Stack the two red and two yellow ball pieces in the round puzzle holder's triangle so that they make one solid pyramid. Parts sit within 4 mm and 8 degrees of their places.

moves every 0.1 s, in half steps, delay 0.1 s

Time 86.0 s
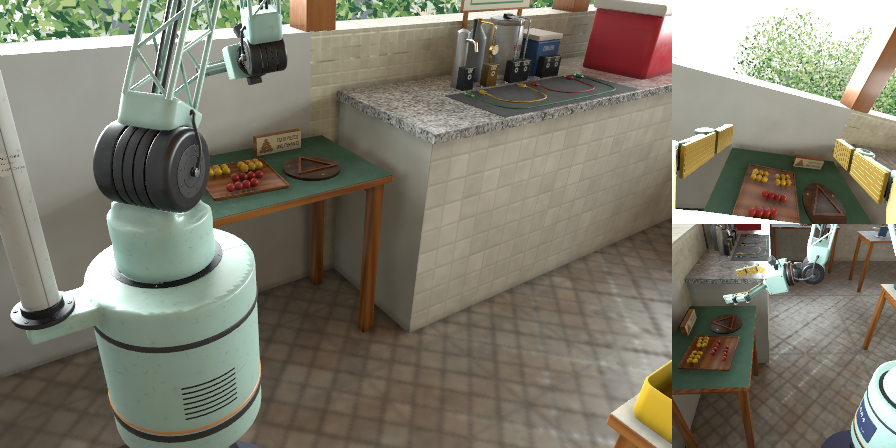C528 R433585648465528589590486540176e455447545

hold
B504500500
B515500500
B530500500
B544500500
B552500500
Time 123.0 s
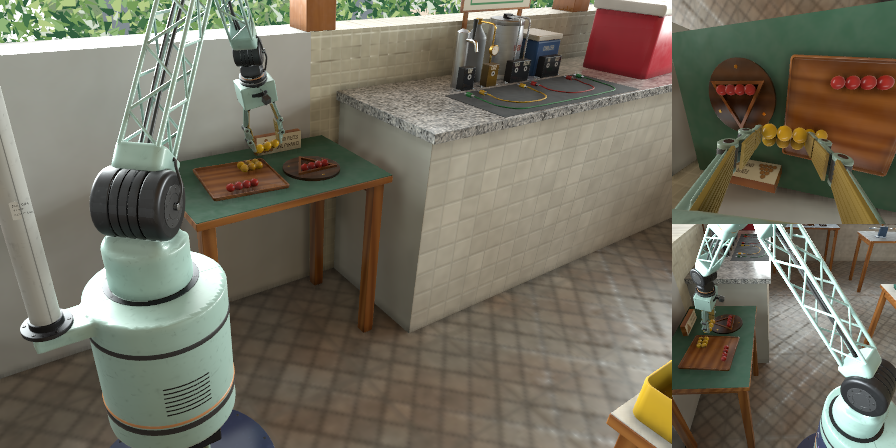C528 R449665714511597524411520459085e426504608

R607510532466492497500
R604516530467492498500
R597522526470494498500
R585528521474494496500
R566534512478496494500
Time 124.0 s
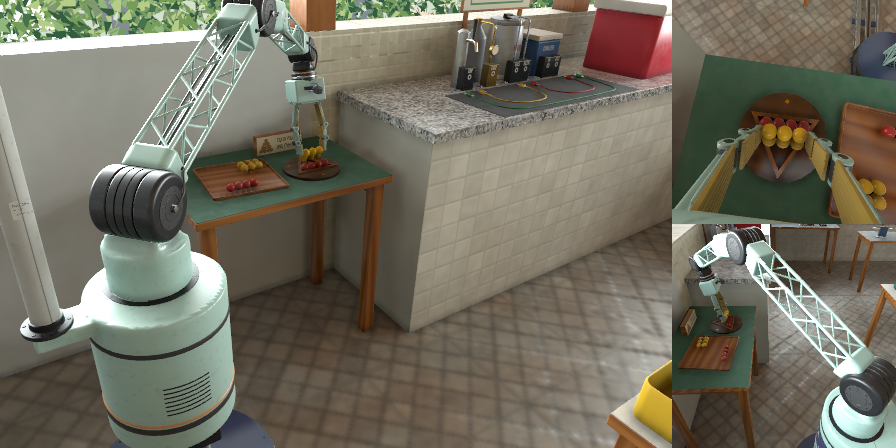C528 R486674724512597480416500446085e447547635

hold
hold
R501504498
R503510500
R504520498
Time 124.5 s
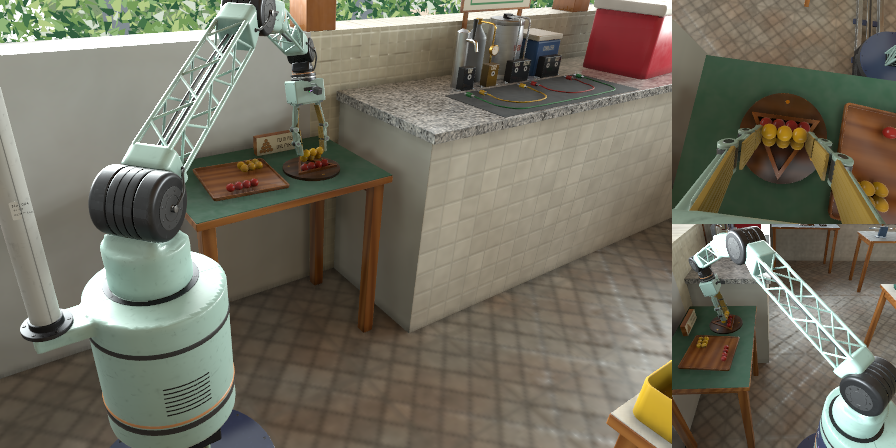C528 R487674724513597481416500446085e447547635

R505524494
R504522493
R504516495500500500500
R501510498
R501506498
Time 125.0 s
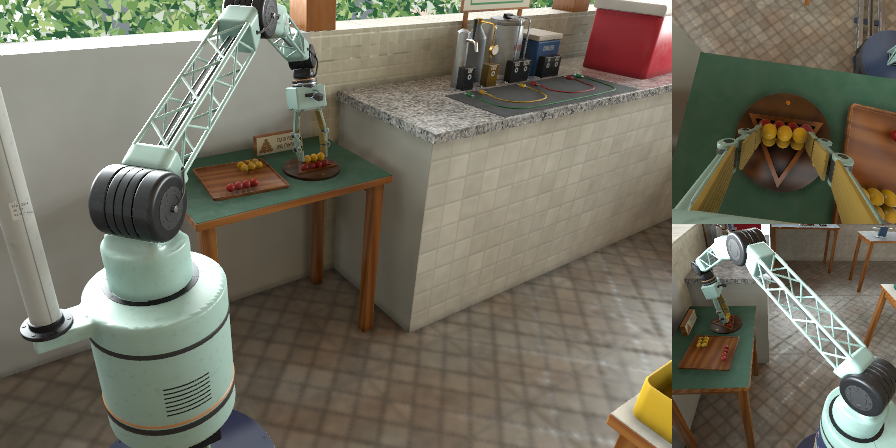C528 R488679723513597481416500446085e448548636

hold
hold
R500504500500500500514
hold
hold
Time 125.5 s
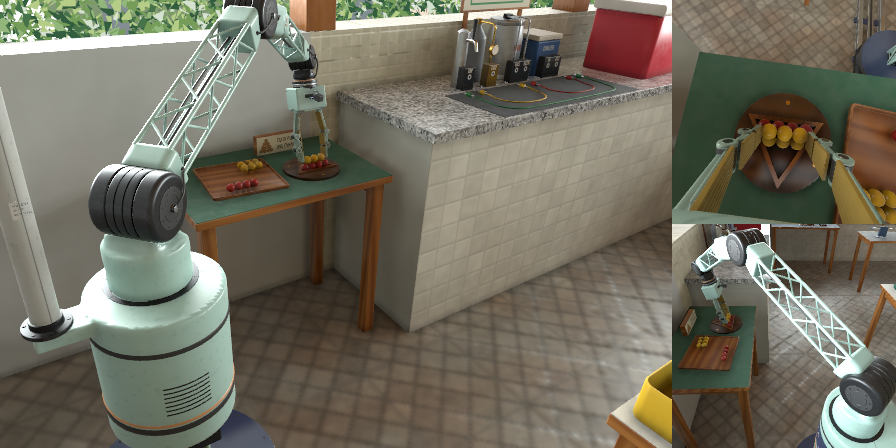C528 R488680723512597480416500446091e448549636

hold
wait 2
R497488500
R493476502504504498500
R479466500511512496500
R467462498515518495500
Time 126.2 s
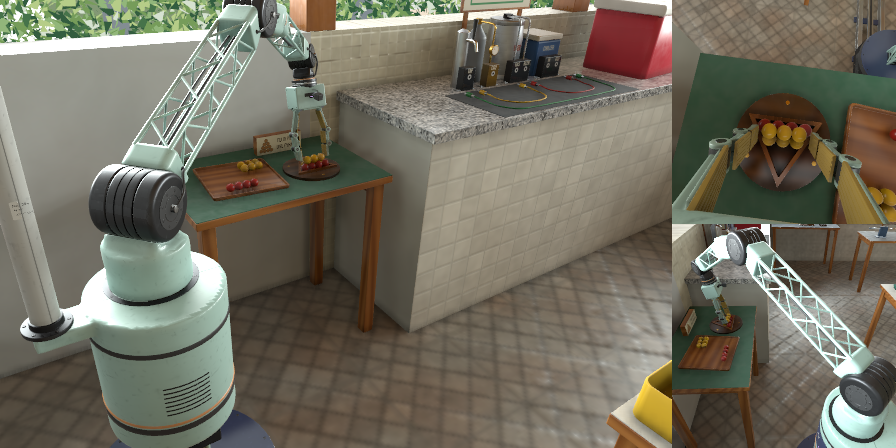C528 R487678723513597481415501447099e448547635

R456462496519524493500
R451470495521528491500
R448478492522528490500
R450484494522528490475
R450486491521530491500
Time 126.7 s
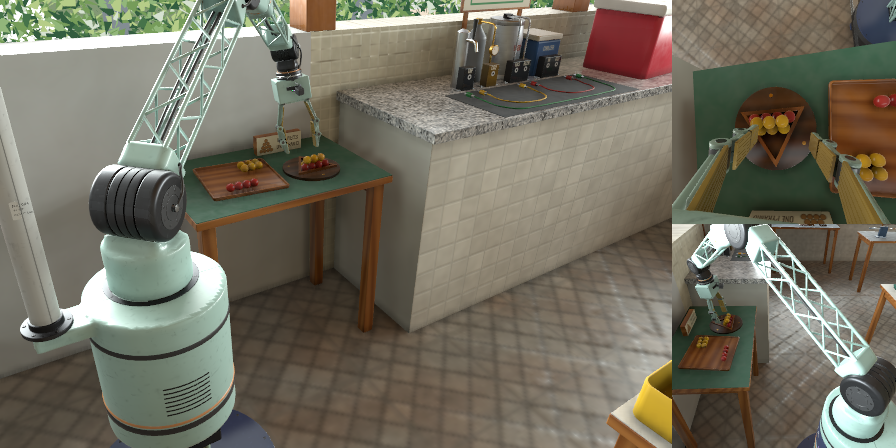C528 R476670722518598495406516469099e438527626

R448490492521530491500
R450492491521530491500
R447494491521530491500
R448496489521530491500
R447496491522528493500
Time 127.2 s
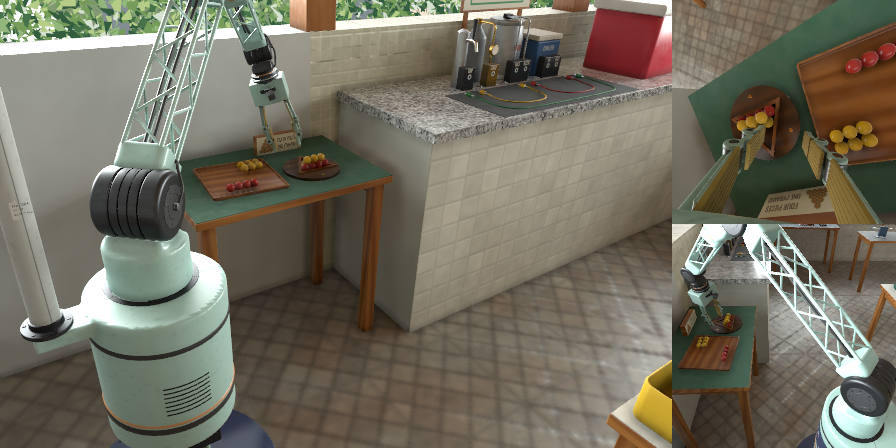C528 R462668719527596509404527501074e426515618

R447500491522528496500
R447500488522530496500
R447500488523530498500
R445504490523530498500
R448506489523528498500
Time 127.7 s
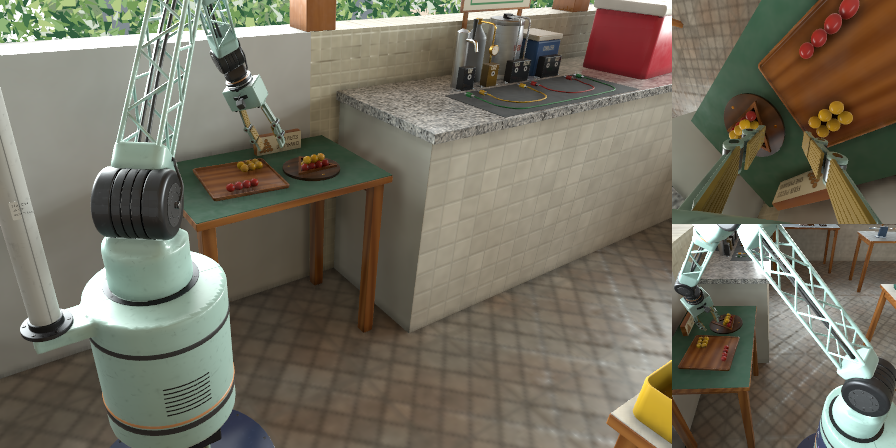C528 R448667716536591521410528534074e414508614

R447506488521528500500
R450506488523528501500
R450508491524528500500
R450512491523528498500
R451514489523528498500
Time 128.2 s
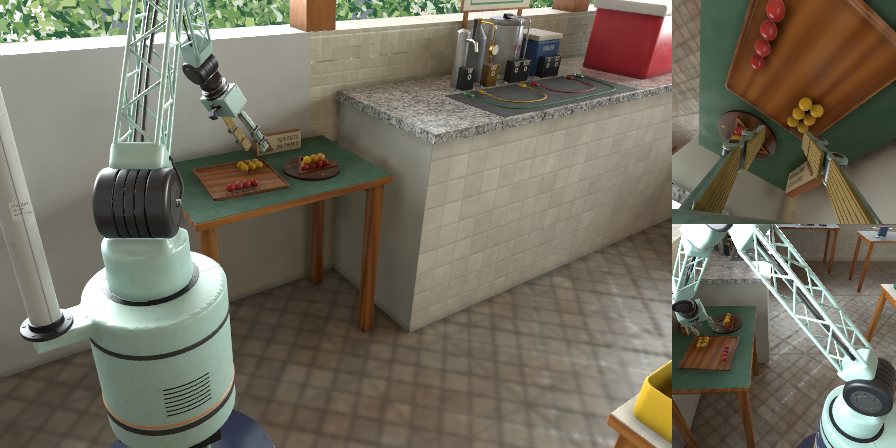C528 R434669713543585530423518561074e402507612

R454518489524526497500
R455520490524524497500
R463522494521520497500
R474520496517516496500
R486518498510510498500
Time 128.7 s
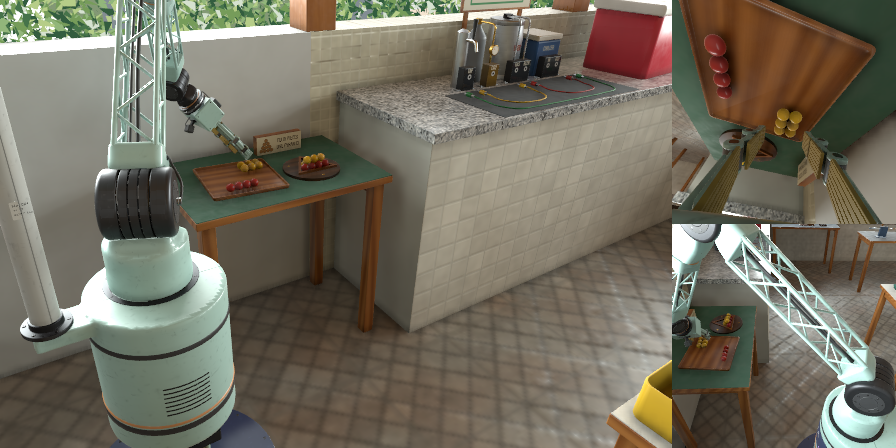C528 R422673711553577537440503580074e389511614

R494514500506504500500
hold
R500504500500500500500
hold
hold
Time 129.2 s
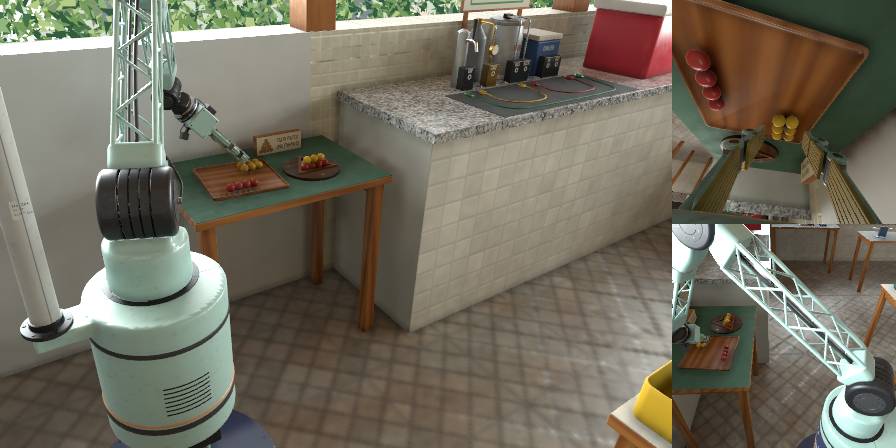C528 R420676711555574538444500583074e385514617

R503508503
R505518504
R510532506
R513538506
R513536506
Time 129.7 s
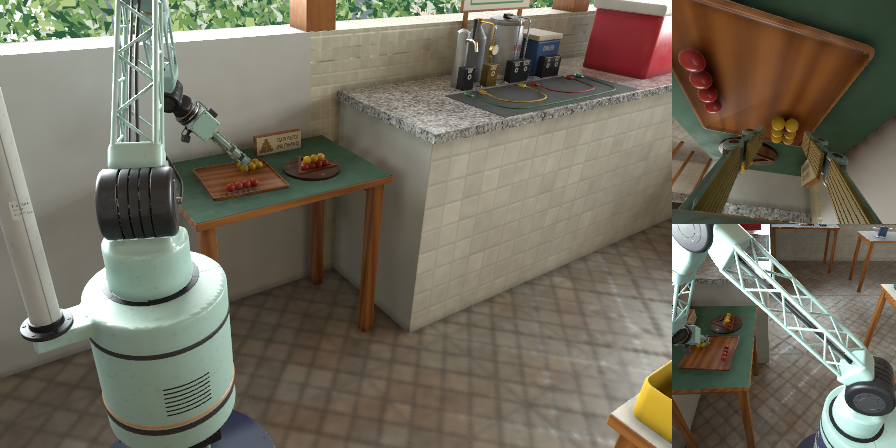C528 R421680711555574538444500583074e386517619

R509526505500500500460
R505514504500500500460
R502508501500500500460
R500502500500500500460
R500500500500500500490
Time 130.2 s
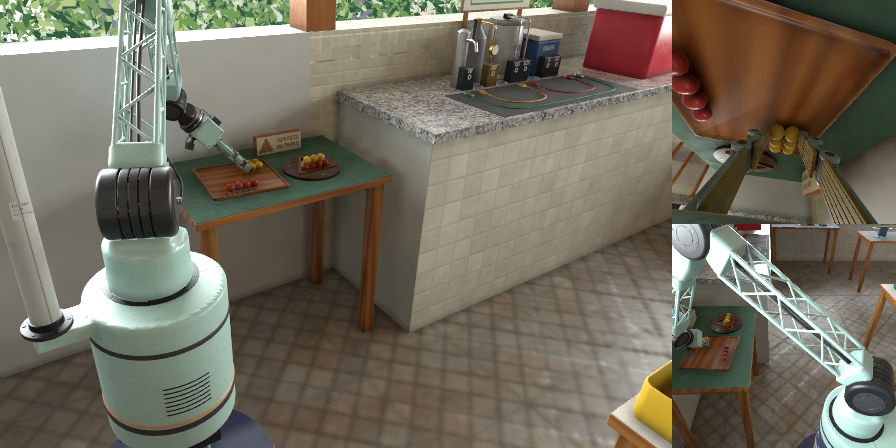C528 R423686713556574538444500583057e387521623

R500500500500500500490
R500500500500500500490
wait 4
R503490500
R507476501499496502500
R517460502492490503500
R527452505483484504500
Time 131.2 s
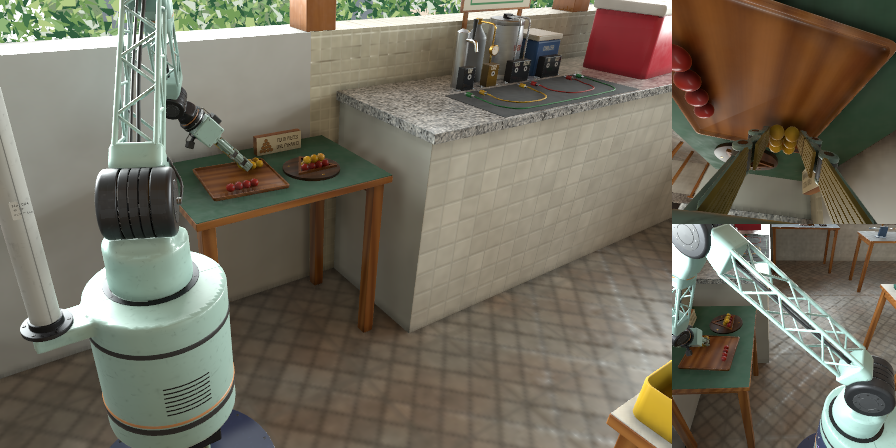C528 R424684713555574538443501582056e387520622

R534454506478480504500
R539460507476478503500
R540468509476476503500
R542474510477474502500
R545478510476472500500
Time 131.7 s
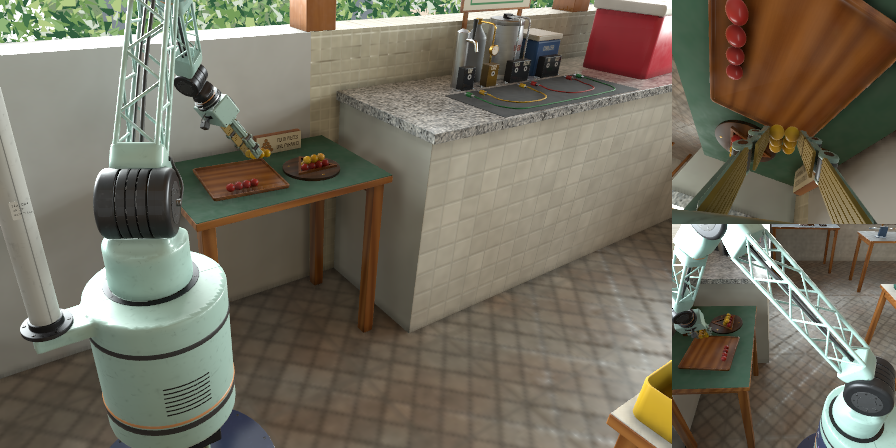C528 R433673714546583532428514569056e399510615

R545480510476472500500
R545480510479472500500
R545482510479472500500
R547486509479470500500
R549486511477470502500
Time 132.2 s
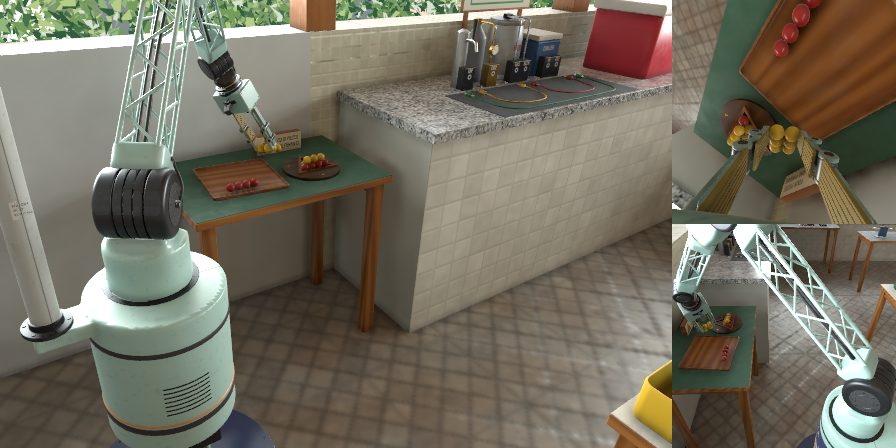C528 R445668717538589524414525543056e411508614

R549488511476470503500
R548488512478470504500
R548492512478470504500
R548492512479470506500
R549494514479470506500
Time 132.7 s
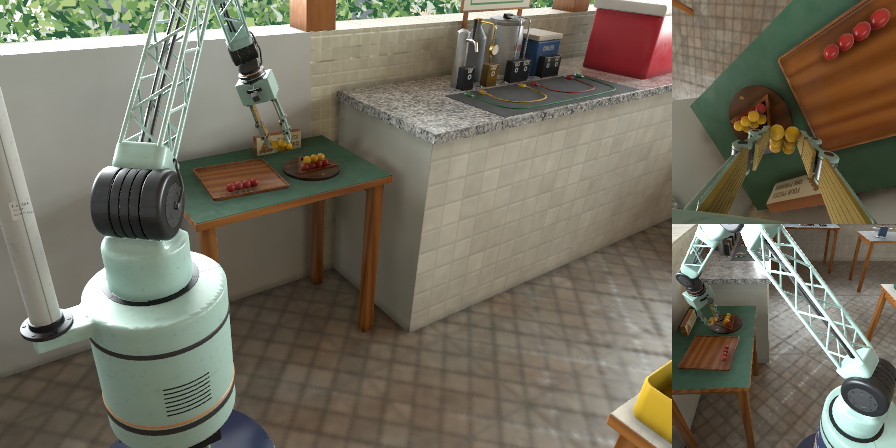C528 R458665720530595514405528511056e422512616

R548496512479470509500
R548498512479470509500
R548498512481470510500
R546502511481470510500
R546504511479470509500
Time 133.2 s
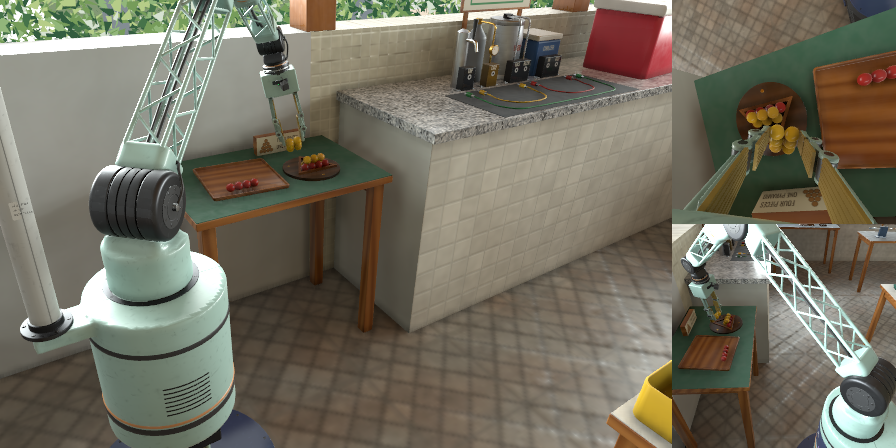C528 R470663723519598501404519479056e434521622

R546508511479470509500
R545510513479472509500
R540514509482476505500
R532518506486482504500
R520516501490488502500
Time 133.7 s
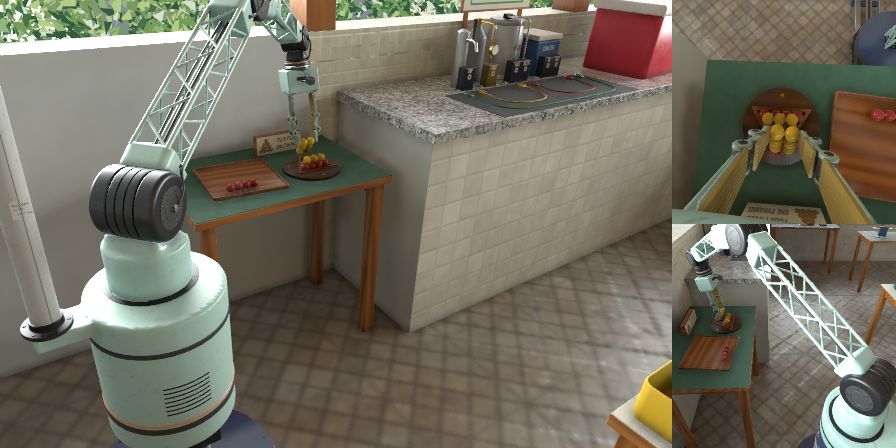C528 R482665726512598486413504451056e444539631

R511514499494494500500
R506508500
R503504500
hold
hold
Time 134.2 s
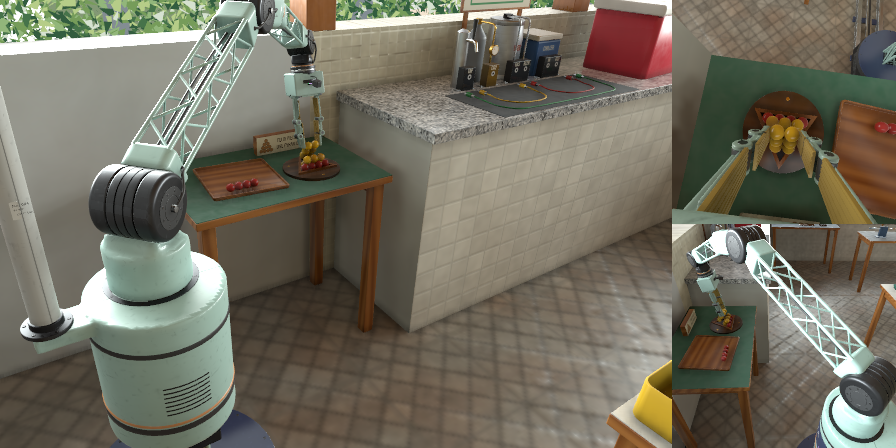C528 R485668727511598482416500446056e447545634

R500500500498498499500
hold
hold
R501504498
R503510497
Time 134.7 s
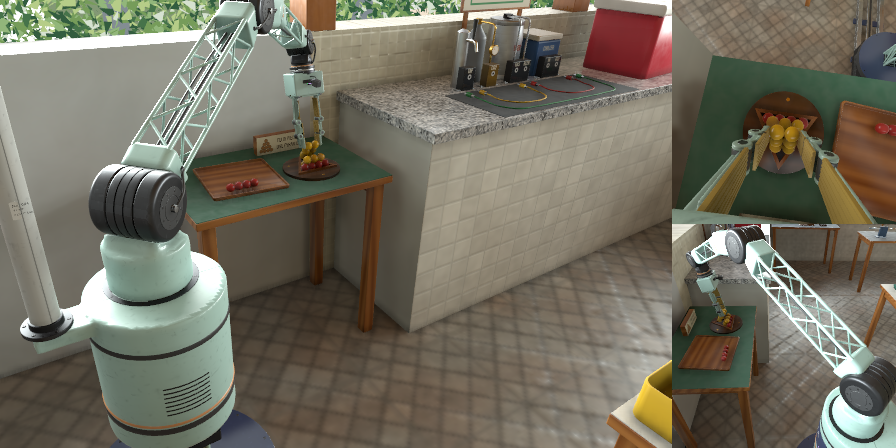C528 R485668726512598482416500446056e446545635

R505518494500502500500
R505522491
R507520492
R505514494
R503508497
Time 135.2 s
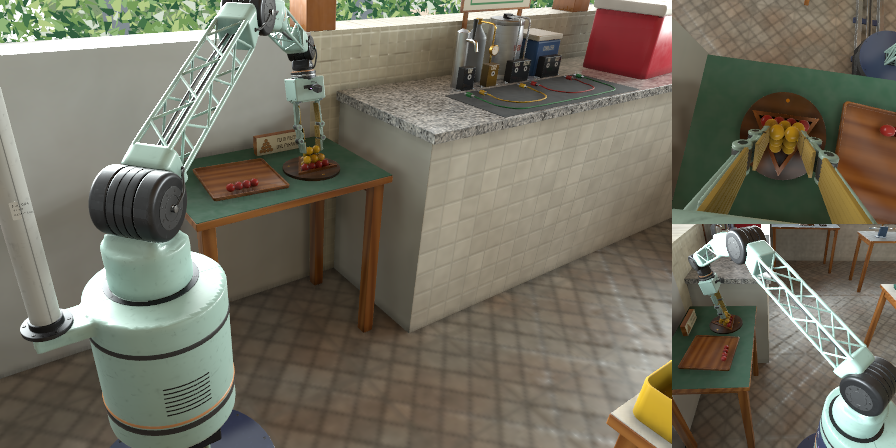C528 R486673725512598481416500446056e447546635

R500506497
R501502498
hold
hold
R500502500500500500514
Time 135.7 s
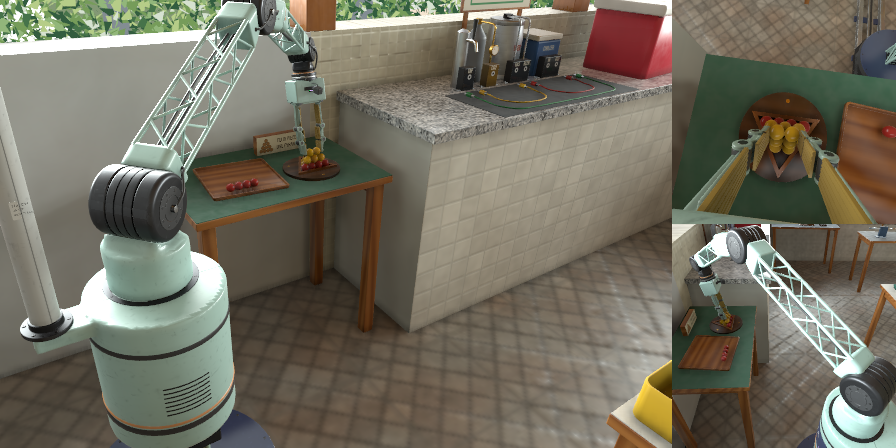C528 R486674724512598482416500446056e448546635

hold
hold
hold
R500500500
hold
hold
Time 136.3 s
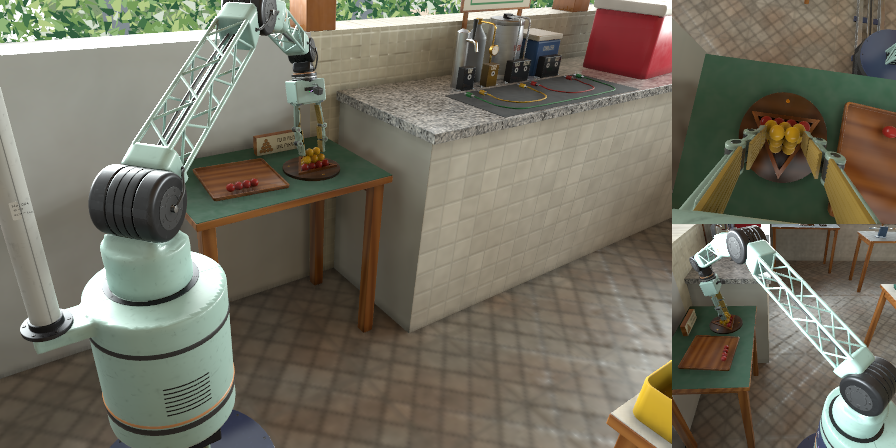C528 R487674724512598482416500446070e448546635

hold
R499488502501500498500
R494476498506502500500
R482458490511508502500
R470450479516514503500
R458454472522520506500
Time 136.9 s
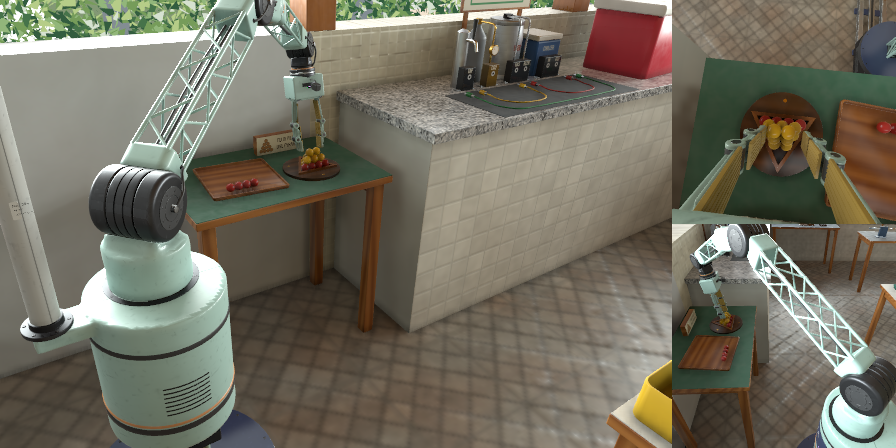C528 R484668723511599487414503450070e447539631

R454464465526522510500
R456474462526524512500
R456480462525526514473
R456486462525528514500
R458490460525528514500
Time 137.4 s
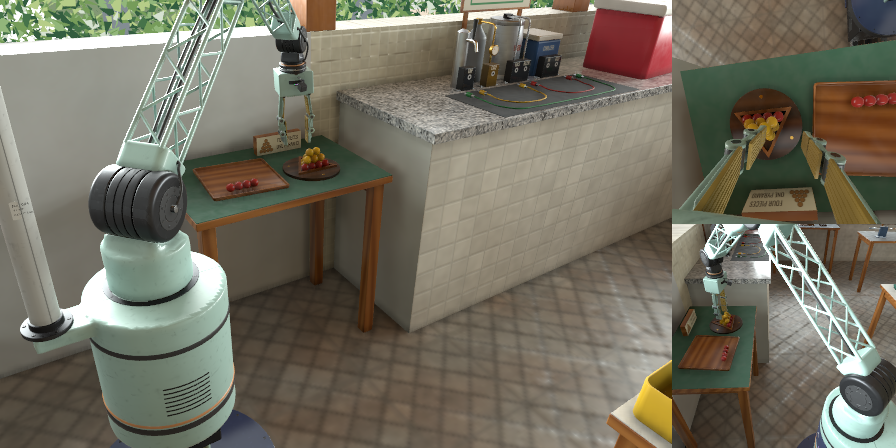C528 R472660714503600509404506471069e443513613

R458492460522528514500
R456496462522528514500
R456498462521528513500
R456500459521528510500
R455504461519530509500
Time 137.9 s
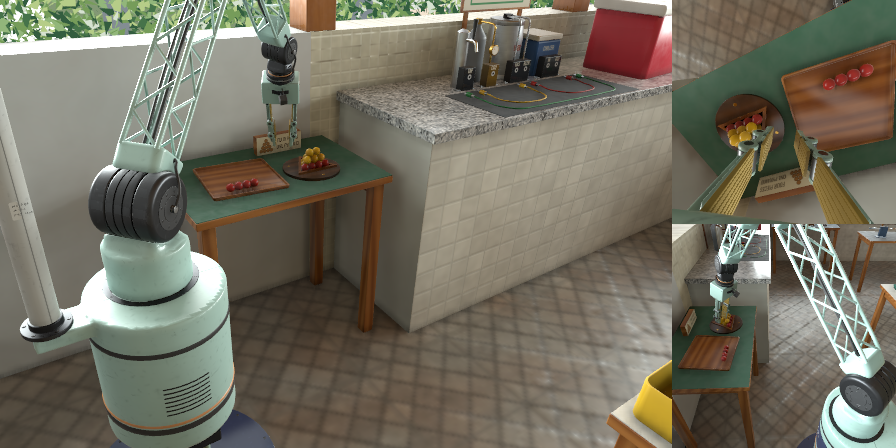C528 R461659703499595531400499499043e439497598

R453504459518532507500
R455504458516532503500
R453506459514532502500
R455508463511528499500
R462512464508526497500
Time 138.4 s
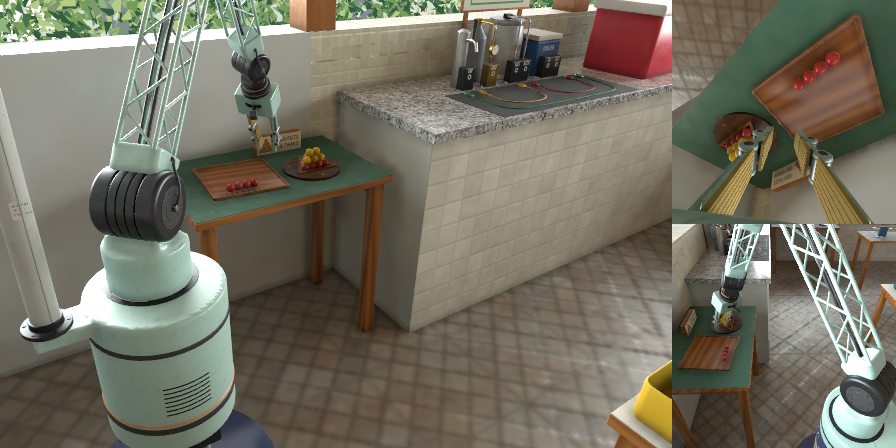C528 R448660692508589546404494528043e430488589

R463516463508526497500
R457518458508530494500
R452522455508534491500
R450522454505536488500
R453524456502536489500
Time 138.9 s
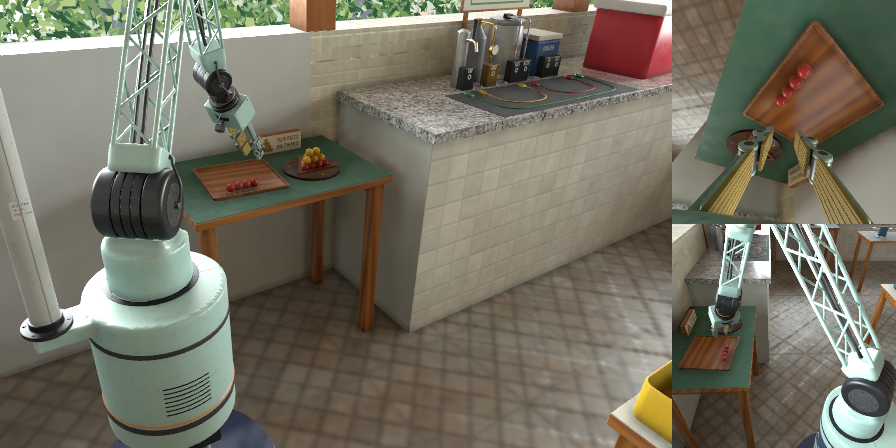C528 R437663682526583549415495553043e415486589

R453526459502536489500
R456528465502538489500
R461532469501538490500
R468532472501534493500
R477532480500526494500
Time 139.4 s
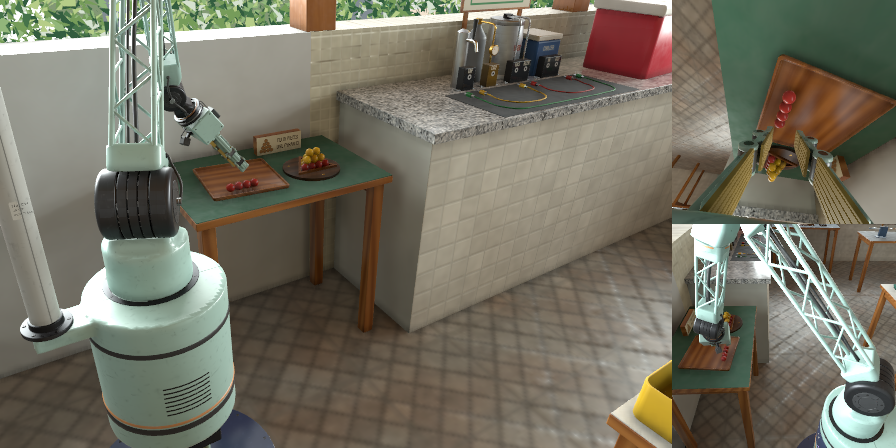C528 R426670672548578540437498578043e394492596

R485530490498518496500
R495524496498510499500
R500512500498504499500
hold
hold
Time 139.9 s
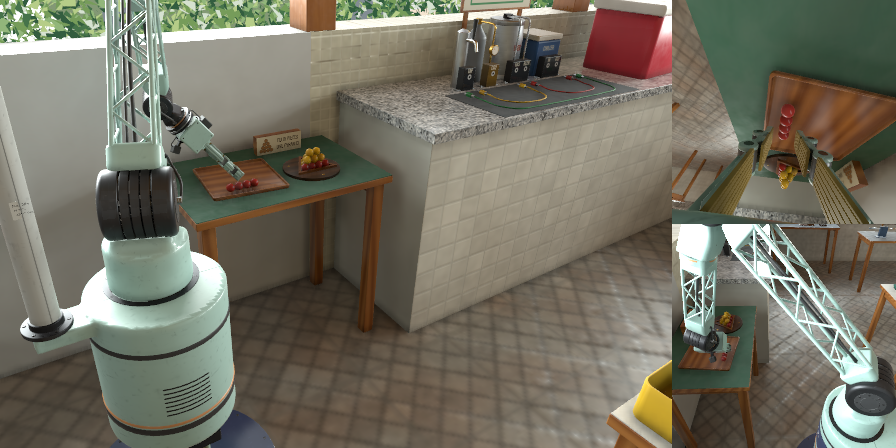C528 R423676670554577534447500585043e386499602

hold
hold
R503510503
R507520504
R510534506
R512538508
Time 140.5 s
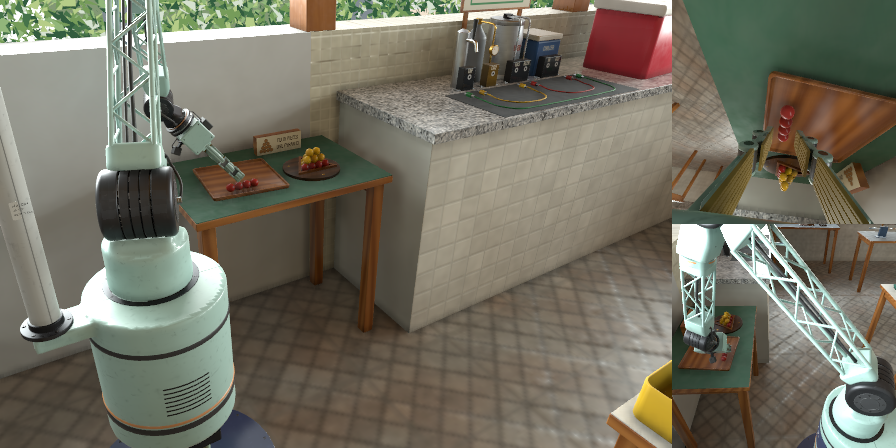C528 R424678671554577534447501585043e386501604

R512538508
R509526505502500501460
R503514503502500501460
R502506501500500500460
R500502500500500500464
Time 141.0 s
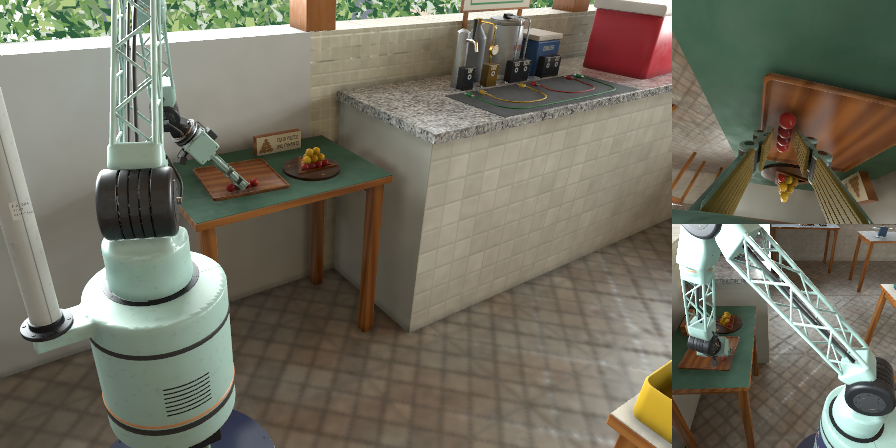C528 R427686672554577534447500585036e387507611

R500500500
hold
hold
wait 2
R502488501500498500500
R505476504502494501500
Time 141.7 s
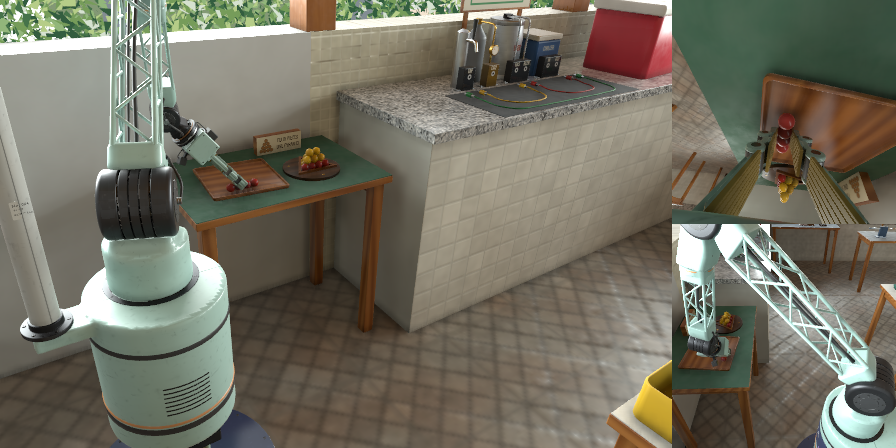C528 R427686672554577534447500585026e387507611

R512466511499486504500
R523462520498476506500
R532460528498468509500
R535462533496464510500
R539468537495464512500
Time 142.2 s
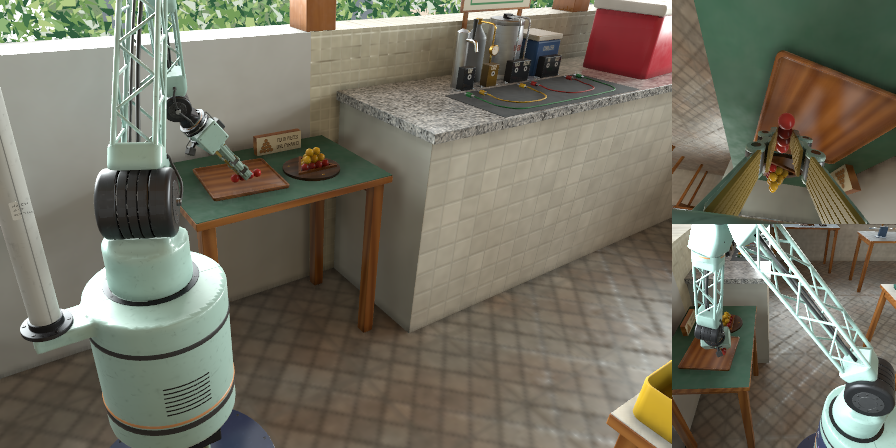C528 R431677676546579541434499575026e397499604

R542472540494464513500
R545476542494462513500
R544476544494462513500
R543478545491464513500
R544480547489464512500
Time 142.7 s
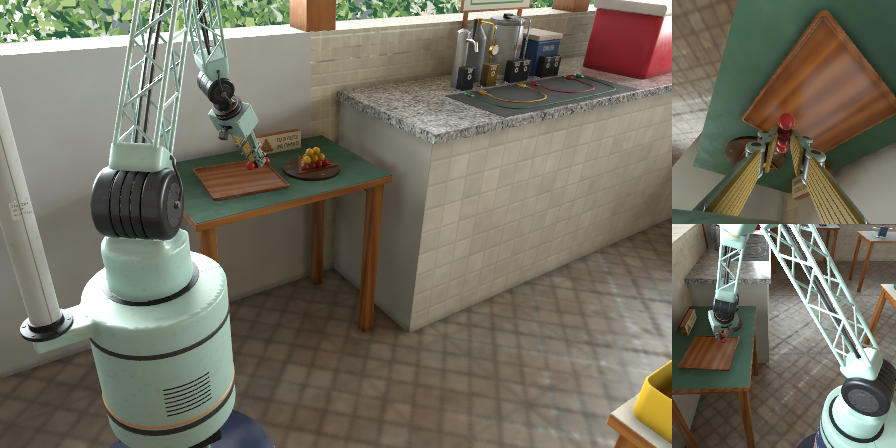C528 R442671687523586547413496549026e418492596

R545482549489464509500
R545480552486466507500
R541480554485466502500
R543486551483464498500
R542490550481466497500
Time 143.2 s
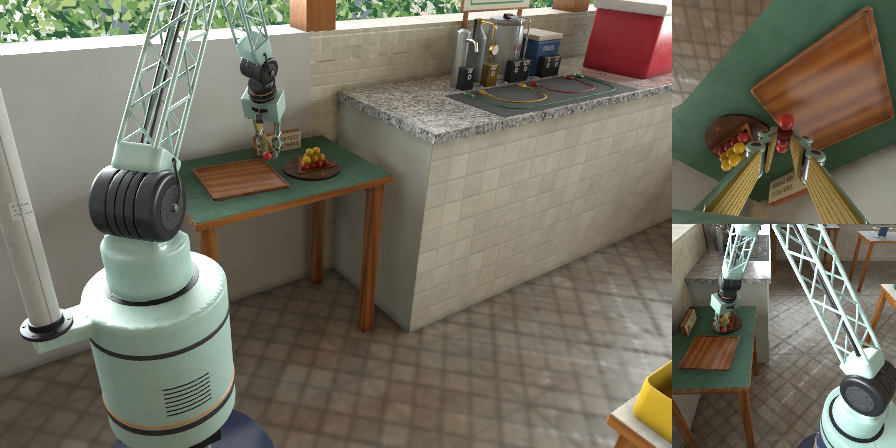C528 R453666699502592538402494520026e434495597

R536494547483470496500
R537496543481472494500
R537496543481472491500
R534498543479472490500
R533500545478472489500
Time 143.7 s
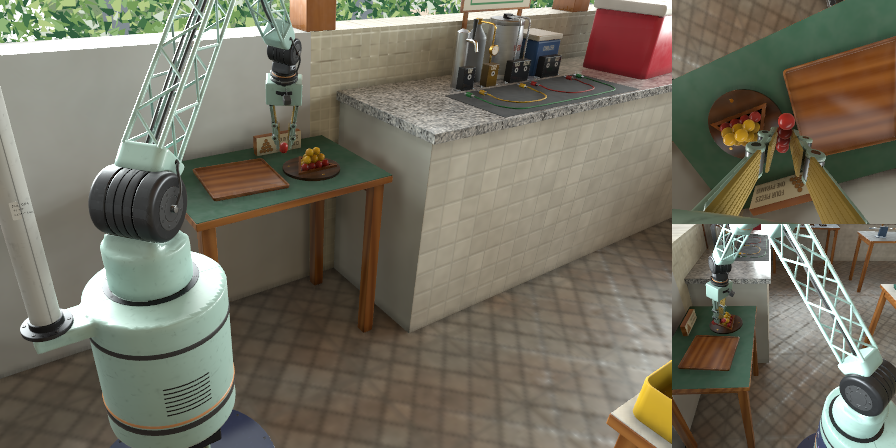C528 R464664711497598519400498491026e441506607

R533502545478472486500
R531502543478474486500
R533504545478474486500
R534508546476474487500
R533512545476474487500
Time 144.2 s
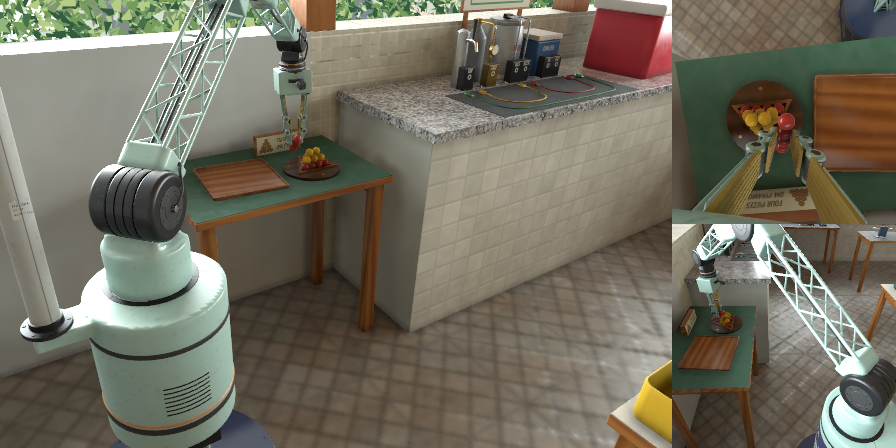C528 R473663723504600497406502465026e443526624

R531516540478476489500
R526518531482482490500
R521520521485486493500
R512518511
R507516504497496497500
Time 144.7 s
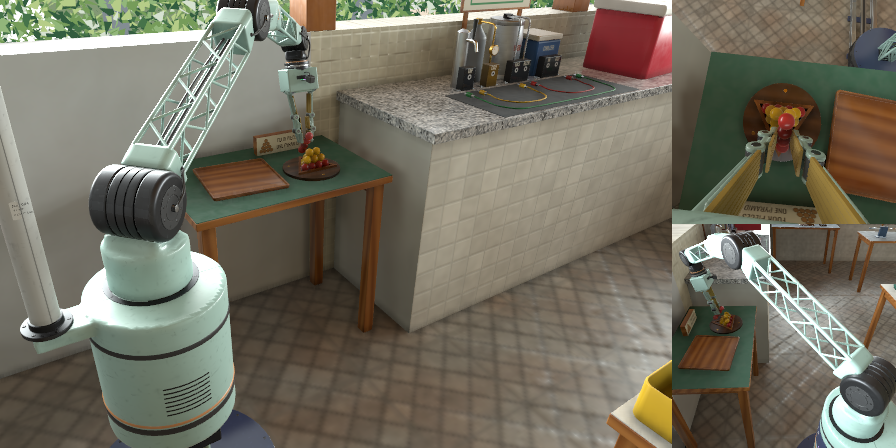C528 R480666732513597479415500448026e443552639

hold
hold
hold
hold
R501504498
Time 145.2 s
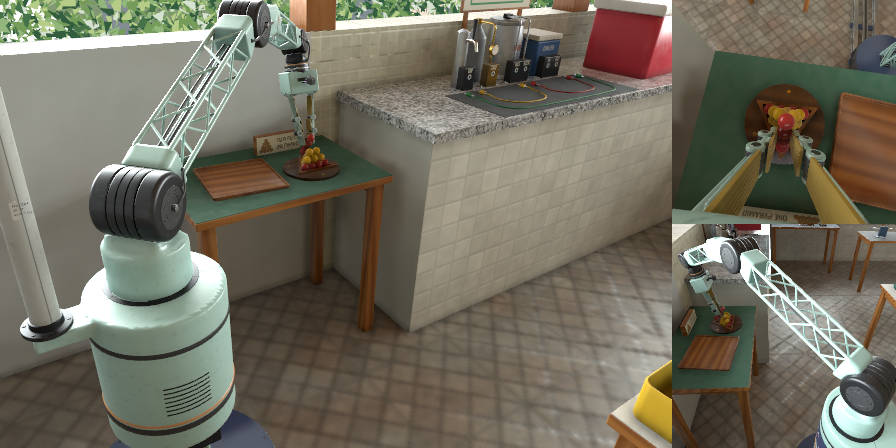C528 R481668732514597478416500446026e443555640

R503510497
R504518495
R504522493
R505522491
R505516494
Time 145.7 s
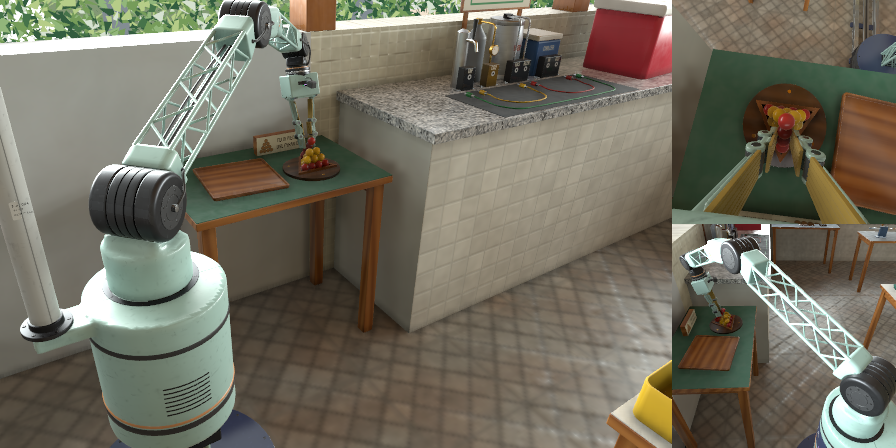C528 R482672731514597478416500446026e444555640

R503508497
R500504497
hold
hold
hold
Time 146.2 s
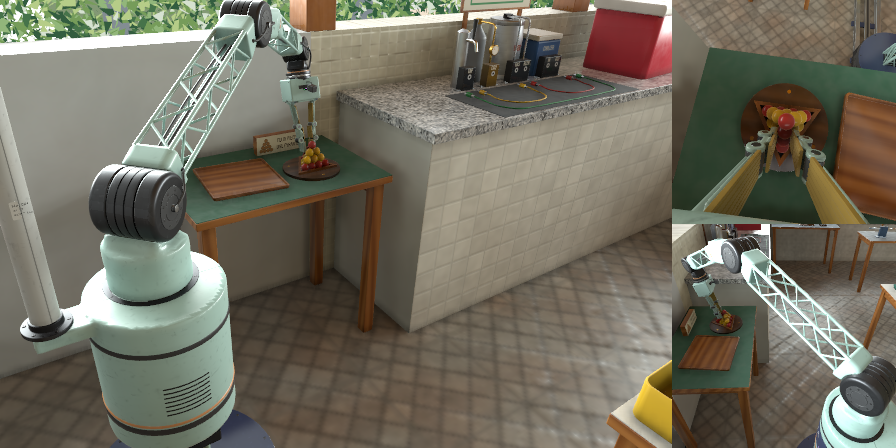C528 R483674730514597479416500446026e444555640

R500500500500500500514
hold
hold
hold
hold
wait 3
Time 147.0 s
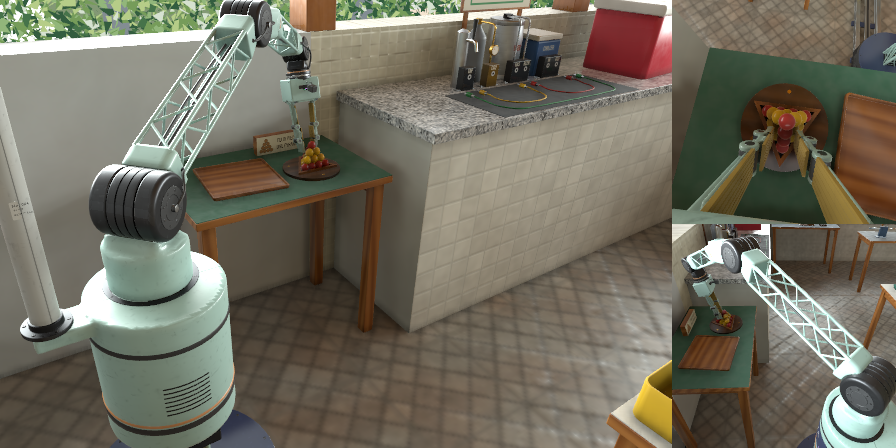C528 R483674730514597479416500446041e444555640

R500490500
R499474502503500500500
R497448500510500498500
R494432495515500495540
R493430486521500494540
R495442482525500493540
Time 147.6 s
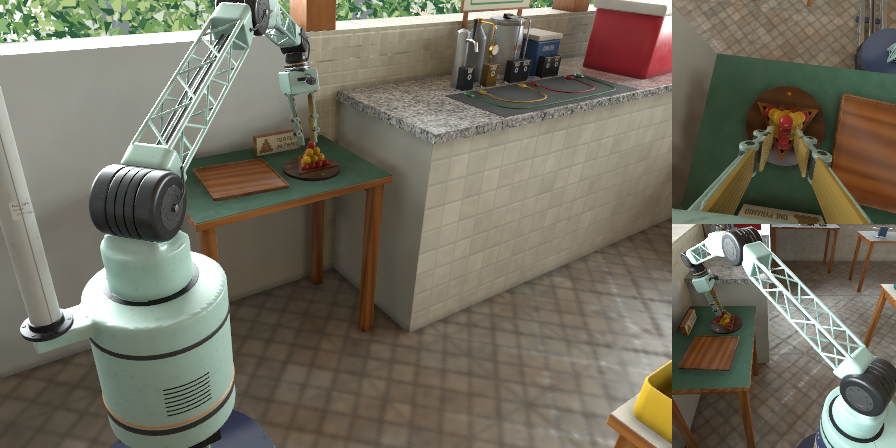C528 R482665730516597484416505446041e443544635

R497448473527500494540
R492450467525500493538
R493456465521500494500
R493470475513500498500
R499486486
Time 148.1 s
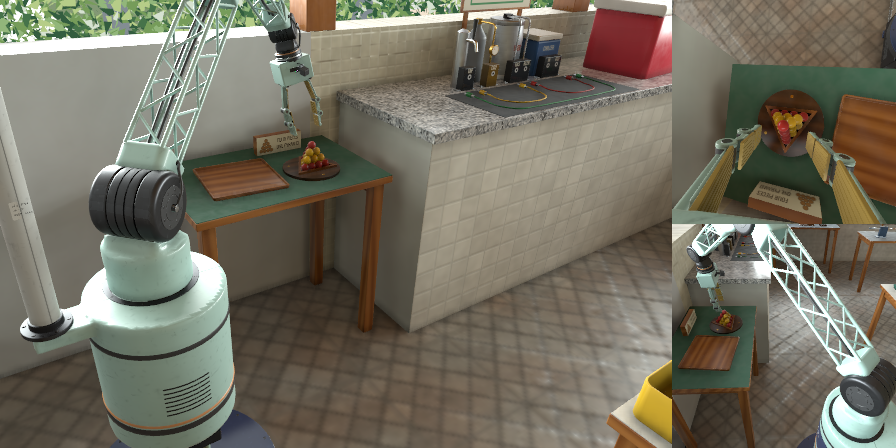C528 R480651723523597507417523450090e437514616

R500496497
hold
R500500500
hold
hold
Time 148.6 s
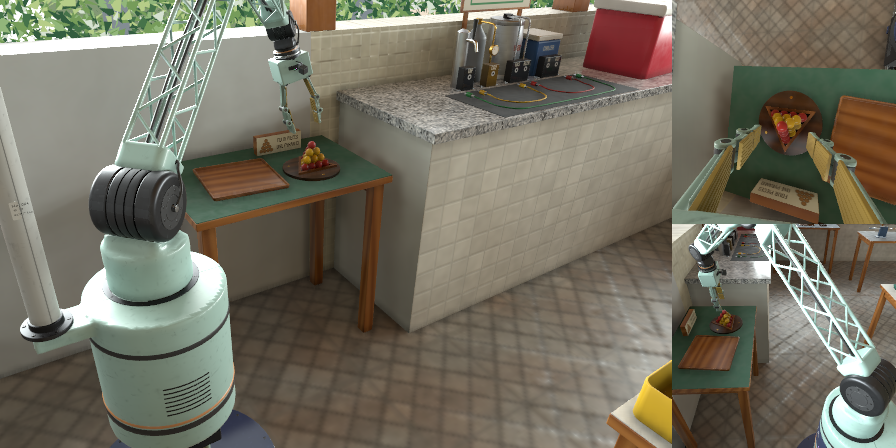C528 R480649721523597508417524450090e437511613

hold
hold
hold
hold
hold
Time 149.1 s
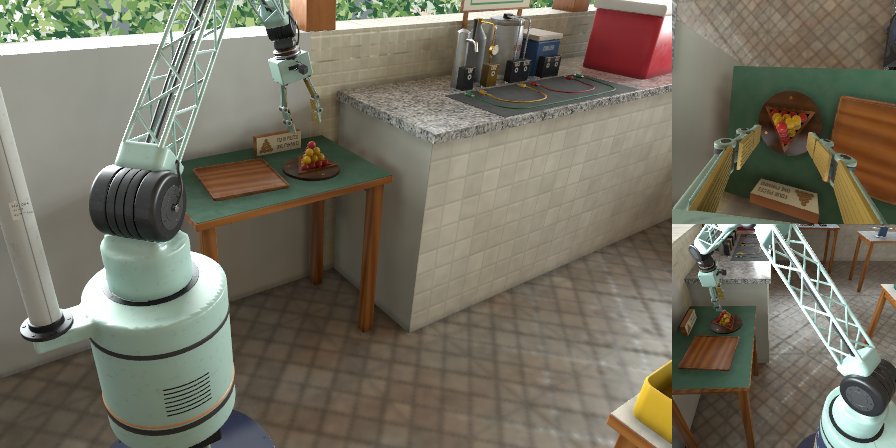C528 R480649721523597508417524450090e437511613

hold
hold
hold
hold
hold
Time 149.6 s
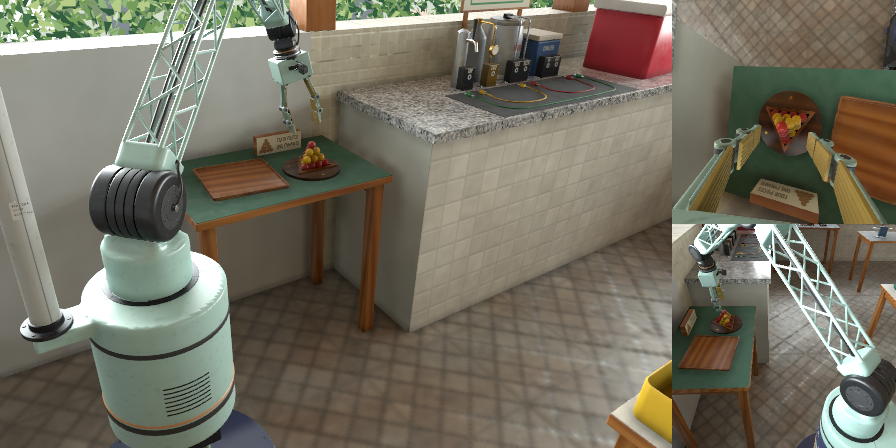C528 R480649721523597508417524450090e437511613

done
